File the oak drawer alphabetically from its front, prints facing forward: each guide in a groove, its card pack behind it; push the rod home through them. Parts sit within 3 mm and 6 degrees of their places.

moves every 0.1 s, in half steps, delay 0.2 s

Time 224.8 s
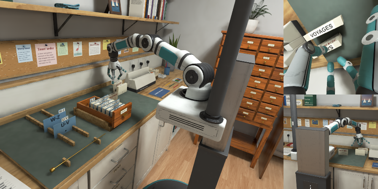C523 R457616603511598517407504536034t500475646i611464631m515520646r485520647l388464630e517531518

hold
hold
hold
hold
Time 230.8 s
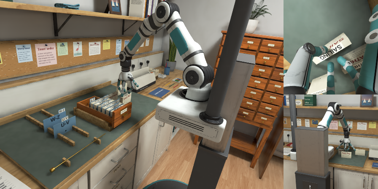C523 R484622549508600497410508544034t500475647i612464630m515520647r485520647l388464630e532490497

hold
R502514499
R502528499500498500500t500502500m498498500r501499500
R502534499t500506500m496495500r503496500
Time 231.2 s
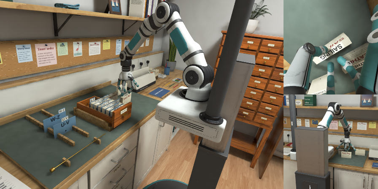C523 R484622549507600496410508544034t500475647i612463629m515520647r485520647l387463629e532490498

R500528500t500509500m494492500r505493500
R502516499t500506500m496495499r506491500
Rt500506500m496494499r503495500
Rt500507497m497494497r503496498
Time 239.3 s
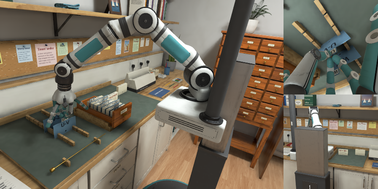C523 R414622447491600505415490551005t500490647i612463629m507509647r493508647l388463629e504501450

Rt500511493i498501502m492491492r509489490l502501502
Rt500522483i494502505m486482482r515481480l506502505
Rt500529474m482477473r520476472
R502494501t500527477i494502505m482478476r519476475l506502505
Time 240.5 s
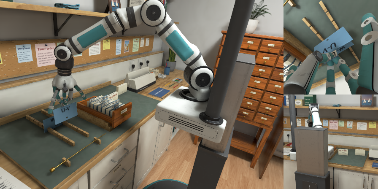C523 R415601450491599506415489551000t500495645i597469641m506506648r495506649l403468641e511493451

R537466595508500500500i495502502l503501502
R537476602510500499500l501500500
R537480602510500499500
R537482602508500500500
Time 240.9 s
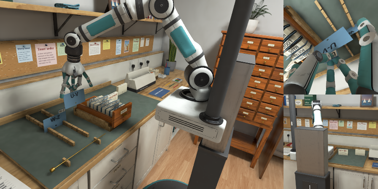C523 R421590468491599511415487551000t500495645i590471645m506506648r495506649l408470644e519486457

R539486601508500500500l502501500
R538494599510502499500
R533520588508502500500
R525546570506500500500
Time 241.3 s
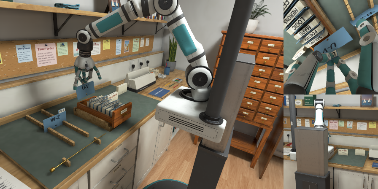C523 R429587491491598517415484550000t500495645i589471645m506506648r495506649l410470644e525482463

R516552541
R508540514
R505520503502500499500
hold
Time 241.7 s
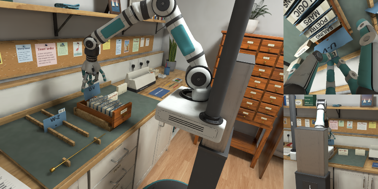C523 R433597504491598520415482549000t500495645i589471645m506506648r495506649l411471644e524484469

R502498499
hold
R504500499502500501500
R518506490511502509500
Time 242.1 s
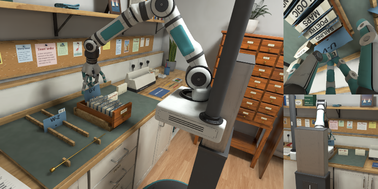C523 R433598504492597521415482549000t500495645i589471645m506506648r495506649l411471644e523484469

R528512481517502516500
R522516483512500511500
R508518491
R499516498
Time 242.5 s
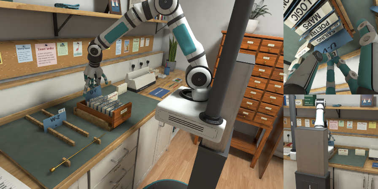C523 R437600501485595529417472548000t500495645i589471645m506506647r495506649l411471644e526481466

R497510497t501525480r520473475l500500501
R496508499
R497510505499500502500
R505514509493500504500
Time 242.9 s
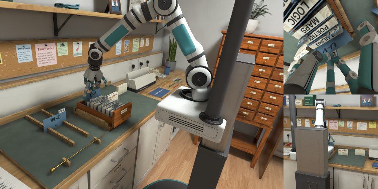C523 R436604500485594530417472548000t500495645i589471645m506506647r495506649l410471645e525482465

R513512509490500507500
R512506505
hold
hold
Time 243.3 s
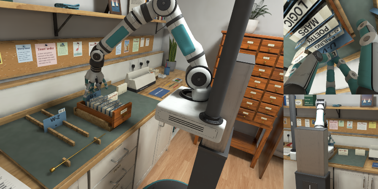C523 R437607502482595525418471549000t500495645i589471645m506506647r495506649l410471645e525483467

hold
R506516507493500504500t501519486m485482483r516479482
R510534512488500508500t500507496m494493495r506492495
R508538512491500505500t500499500m500501500r500500499
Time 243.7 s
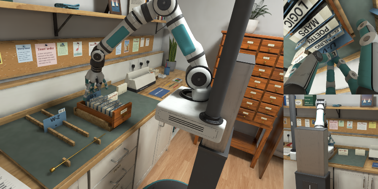C523 R437607501481595524418471549000t500495645i589471645m506506648r495506649l410471645e525482467

R504532507495498504500r499501499
R502518501t500499499m500500499
R504504501m500500499r500500498
Rt500497500i502499499m501502499r499502498l498499499
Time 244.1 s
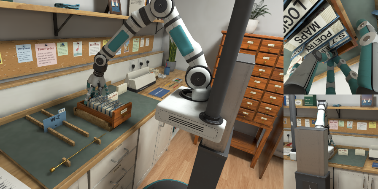C523 R438615503478596518419471550003t500493645i589471645m507508648r494508649l410471645e523485471

R502496501t500492500i509497495m503504499r497505498l491497495
R502492499t500490501i513496493m502503499l487496492
R502486499t500494502i517494490r498503500l484495489
R504470501500502500500t500499502i512496492m500501500l487496491
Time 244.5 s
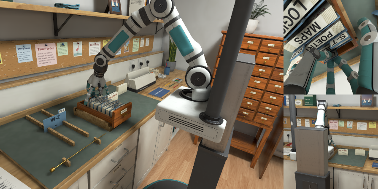C523 R438615503477596518419471550010t500488645i593470643m509510647r492511647l406469643e523485471

R506456507498506501500t500498501i510497492m501503500r499502500l490497492
R514466533492530502500t500495500m503506500r497505500l494498495
R522488560487556504500t500491500i507498493m505508500r495507500l497499497
R524502574485568505500
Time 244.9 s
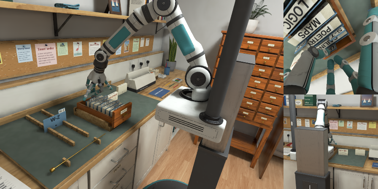C523 R439608506479596518424472559019t500482647i607465635m510514647r490514647l391465633e526482471

R526506574485568505500r497504500l496499496
R528506571485568505500i504498496
R527506569487570504500
R525506570489570503500
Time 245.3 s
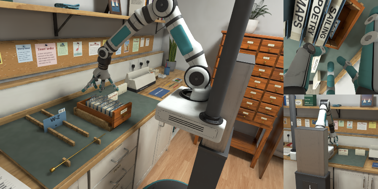C523 R443609520484597516459478589033t500475647i609465633m514520647r486520647l390464632e526484476

R527508569490570503500i504499496
R528508571492570502500
R525506570492570502500
R525506570492570502500i503499498
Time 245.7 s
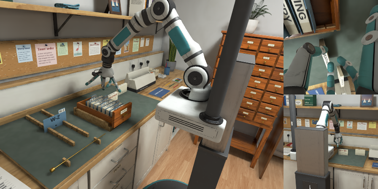C523 R449611535490598515512486598033t500475647i610464632m514520647r485520647l390465632e525487484

R527508569494570502500
R527508569496570501500
R525506570496570501500
R525506570498570501500
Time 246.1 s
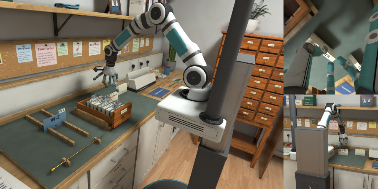C523 R454613551496599513561492579033t500475647i612464630m514520647r485520647l390465632e524492492

R527508569500570500500
R526508567500570500500
R526506567501570502500
R525508570502570501500
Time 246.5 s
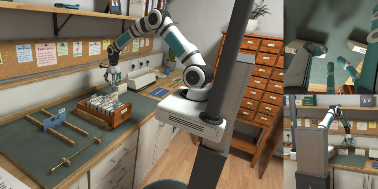C523 R460615566503599511593493537033t500475647i612463629m514520647r485520647l390465632e523498500

R527510569504570499500
R526512567504570499500
R523514564506566498500
R519518551506552498500
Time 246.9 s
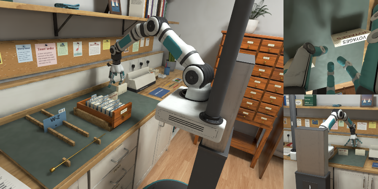C523 R465618581509599509598493484034t500475647i612463629m514520647r485520647l390465632e523507509

R514520531504534499500
R507512515502516499500
hold
R501498498
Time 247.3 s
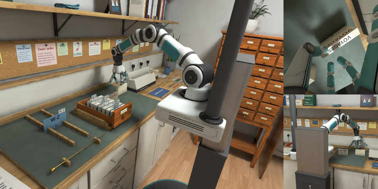C523 R469622591513599508587493451034t500475647i612463629m514520647r485520647l390465632e522517515

hold
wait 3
R501498498
R501498498500502500500
hold
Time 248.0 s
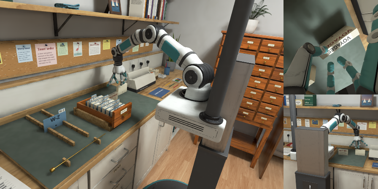C523 R469622591513599509587493451034t500475647i612463629m514520647r485520647l390465632e522518516

hold
R499514498
R499528498t500502500m499498500r501498500l497499497
R502532499t500505500m497496500r503495500
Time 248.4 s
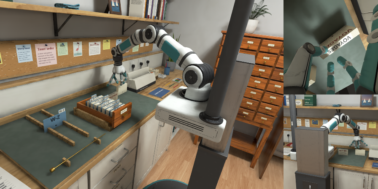C523 R468622591513599508586493450033t500475647i612463629m514520647r485520647l390465632e522518516

R502526499t500509500m495493500r505493500
R502516499t500506500m497496500r504495500
Rt500505500m497495500r504495500
Rt500506497m497495497r503495497l498499498
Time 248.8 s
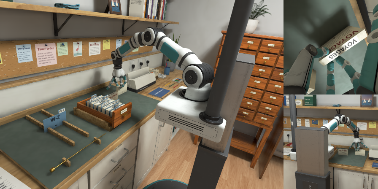C523 R468629591513599508586493450022t500481647i612463629m511516647r488516647l389464631e520521517

Rt500517490i496501504m491487491r509487491l501500500
Rt500526482i494502505m486480484r514480484l504501503
Rt500526482i494502505l506502505
Rt500526481i494502505m489480486r511479485l505501504
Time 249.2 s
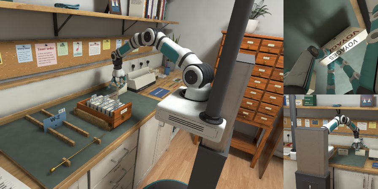C523 R468630591513599508586493450017t500483647i611464631m509514646r491514646l391465633e520522517

R502494499t500527480i494502505m489479485r511478484l503501502
R502476499t500528480i494502504m489478485r511477484
R501452496500496500500t500528479i494502504m489478484r511477483l501500501
R495430485498482501500i494502504m489477484r510477483
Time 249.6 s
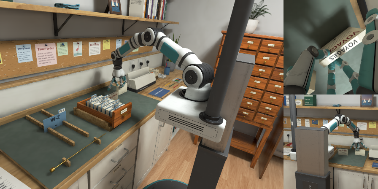C523 R468629591513599508586493450015t500484646i604466637m507514645r493514646l400467640e520522517

R489422470493468498500i493502504m490477484
R480436456491452497500
R475460445488438495500i494502503r509476484
R474476441486434496500i495502503
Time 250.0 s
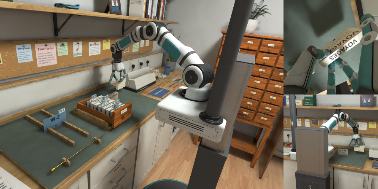C523 R466614587512599508594491466015t500484646i596469642m507514645r493514645l400467640e522513513

R475480443486434496500
R475482443487432498500
R476484440485432498500i498501501m491476484r508476484l501501500
R474484441485434498500
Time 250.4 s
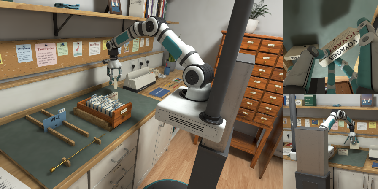C523 R460609574512599504598487517015t500484646i590471645m507513645r493513645l400467640e521508507

R475484443485434500500i499500500m492476484l502501501
R475484443485432500500r508476484l505502503
R475482443486432502500r507476484l507502504
R475484443486434502500
